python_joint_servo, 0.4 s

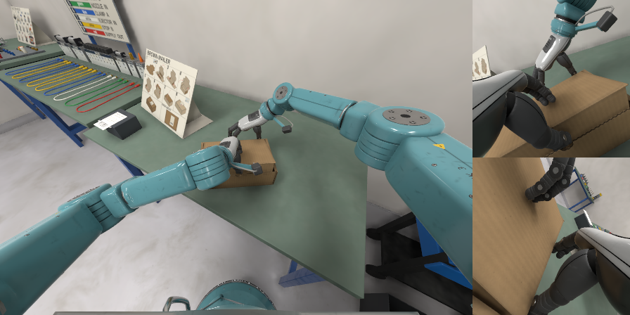R joints 94 13 -99 45 131 -54 -81, 646 -36 874, 20 9 -98, -7 100 7, 95, tips 15 -8 124, 21 102 125, 4 102 125. L joints 59 18 -66 121 9 -93 83, 499 -9 912, 23 -29 -93, -97 -8 -21, 59, tips 15 -12 124, 21 -83 125, 5 -88 126. Torso joints 250. Base. Head 0 49. Camera 170 0 1301, 66 0 -75, 0 -100 0
right.servo_j([1.644, 0.219, -1.723, 0.781, 2.291, -0.935, -1.421])
right.gripper.move(0.095)
right.move_thumb(0.015, -0.008, 0.124)
right.move_index(0.021, 0.102, 0.125)
right.move_middle(0.004, 0.102, 0.125)
left.servo_j([1.031, 0.316, -1.148, 2.104, 0.158, -1.629, 1.446])
left.gripper.move(0.059)
left.move_thumb(0.015, -0.012, 0.124)
left.move_index(0.021, -0.083, 0.125)
left.move_middle(0.005, -0.088, 0.126)
torso.move(0.250)
base.move(0.000, 0.000, 0.000)
head.move(0.001, 0.850)

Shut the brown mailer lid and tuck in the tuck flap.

right.servo_j([1.645, 0.219, -1.723, 0.783, 2.291, -0.935, -1.421])
right.move_index(0.022, 0.102, 0.125)
left.servo_j([1.025, 0.287, -1.054, 2.024, 0.365, -1.660, 1.410])
left.gripper.move(0.044)
left.move_thumb(0.015, -0.019, 0.124)
left.move_index(0.021, -0.077, 0.125)
left.move_middle(0.005, -0.081, 0.125)
